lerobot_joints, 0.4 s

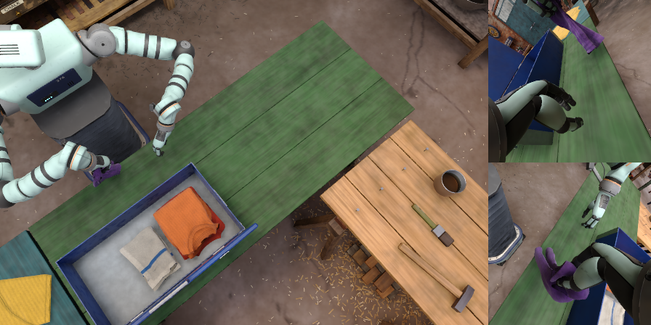R joints 92 41 -48 101 132 -124 45, 474 -54 186, -10 -41 -90, 23 88 -43, 4, tips 14 25 106, 17 42 105, 3 41 106. L joints 51 63 -29 115 104 -81 13, 499 180 77, 0 0 -100, -48 88 0, 24, tips 13 -21 104, 18 -58 106, 3 -58 105. Torso joints 158. Base. Camera 1084 81 1470, -23 21 -95, 63 77 2
{"right_j1.pos": 91.6, "right_j2.pos": 41.0, "right_j3.pos": -48.3, "right_j4.pos": 101.0, "right_j5.pos": 132.0, "right_j6.pos": -124.1, "right_j7.pos": 45.3, "right_grip.pos": 4, "right_thumb_x.pos": 13.6, "right_thumb_y.pos": 25.0, "right_thumb_z.pos": 105.7, "right_index_x.pos": 16.6, "right_index_y.pos": 41.7, "right_index_z.pos": 105.3, "right_middle_x.pos": 3.1, "right_middle_y.pos": 40.7, "right_middle_z.pos": 106.2, "left_j1.pos": 50.5, "left_j2.pos": 62.8, "left_j3.pos": -28.7, "left_j4.pos": 114.9, "left_j5.pos": 104.5, "left_j6.pos": -81.4, "left_j7.pos": 12.9, "left_grip.pos": 30, "left_thumb_x.pos": 12.6, "left_thumb_y.pos": -21.1, "left_thumb_z.pos": 104.2, "left_index_x.pos": 18.2, "left_index_y.pos": -57.7, "left_index_z.pos": 105.8, "left_middle_x.pos": 3.5, "left_middle_y.pos": -58.1, "left_middle_z.pos": 105.0, "t1.pos": 158.1, "forward.pos": 0.0, "left.pos": 0.0, "turn_left.pos": 0.0}

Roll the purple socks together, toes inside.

{"right_j1.pos": 88.9, "right_j2.pos": 39.5, "right_j3.pos": -47.8, "right_j4.pos": 100.3, "right_j5.pos": 128.7, "right_j6.pos": -123.0, "right_j7.pos": 42.6, "right_grip.pos": 0, "right_thumb_x.pos": 14.6, "right_thumb_y.pos": 48.2, "right_thumb_z.pos": 97.7, "right_index_x.pos": 16.3, "right_index_y.pos": 27.9, "right_index_z.pos": 99.7, "right_middle_x.pos": 4.0, "right_middle_y.pos": 33.5, "right_middle_z.pos": 102.3, "left_j1.pos": 50.5, "left_j2.pos": 62.8, "left_j3.pos": -28.7, "left_j4.pos": 114.8, "left_j5.pos": 104.5, "left_j6.pos": -81.4, "left_j7.pos": 12.9, "left_grip.pos": 30, "left_thumb_x.pos": 12.5, "left_thumb_y.pos": -20.9, "left_thumb_z.pos": 104.2, "left_index_x.pos": 18.1, "left_index_y.pos": -57.6, "left_index_z.pos": 105.7, "left_middle_x.pos": 3.5, "left_middle_y.pos": -58.2, "left_middle_z.pos": 105.3, "t1.pos": 158.1, "forward.pos": 0.0, "left.pos": 0.1, "turn_left.pos": 0.0}
